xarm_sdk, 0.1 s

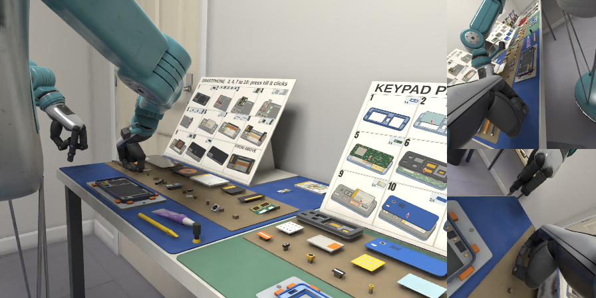R 419 197 1, 19 5 -98, -19 98 1, 0, tips 17 36 106, 19 54 109, 6 43 69. L 275 267 44, 0 0 -100, -59 81 0, 0, tips 21 -44 80, 17 -48 124, 6 -44 75. Base. Camera 24 -680 252, 61 77 -19, 78 -62 4
right.set_servo_cartesian([418.5, 197.2, 1.1, 179.3, 11.2, -169.4])
right.set_gripper_position(0)
right.move_thumb(17.3, 35.6, 106.3)
right.move_index(18.7, 54.0, 108.7)
right.move_middle(6.4, 43.3, 69.0)
left.set_servo_cartesian([274.9, 267.0, 44.1, 179.9, 0.0, -143.8])
left.set_gripper_position(0)
left.move_thumb(21.5, -44.2, 80.1)
left.move_index(17.2, -47.9, 124.5)
left.move_middle(6.0, -43.6, 74.8)
base.move(0.0, 0.0, 0.0)

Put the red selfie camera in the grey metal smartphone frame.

right.set_servo_cartesian([419.0, 197.1, 6.4, 179.3, 11.2, -169.4])
right.move_thumb(17.6, 38.8, 104.7)
right.move_index(18.9, 51.3, 107.3)
right.move_middle(6.3, 43.2, 69.5)
left.move_thumb(21.4, -44.1, 79.9)
left.move_index(17.3, -48.3, 125.1)
left.move_middle(6.5, -43.9, 74.9)
base.move(-0.1, 0.0, 0.0)
